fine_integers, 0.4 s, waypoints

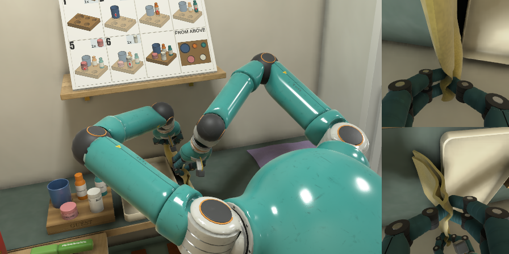R 456 10 114, 59 -6 -80, 36 91 20, 0, tips 0 -4 141, 12 11 144, -12 10 146. L 642 -71 115, 52 -45 -73, 48 86 -18, 0, tips 0 10 142, 12 -6 145, -12 -6 145. Base. Camera -331 599 703, 71 -56 -42, -64 -77 -6
45590,960,11387,5516,24435,1018,0,0,-403,14125,1151,1138,14446,-1151,993,14575,64167,-7125,11458,5327,23732,-4522,0,0,978,14223,1152,-580,14503,-1151,-614,14533,0,0,0

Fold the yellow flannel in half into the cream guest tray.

48312,6769,8922,5385,24423,2510,0,0,1136,13237,1151,-264,13847,-1151,-817,13763,67084,-1471,9028,5486,24450,-2734,0,0,-678,13390,1152,1092,13700,-1152,952,13731,0,0,0
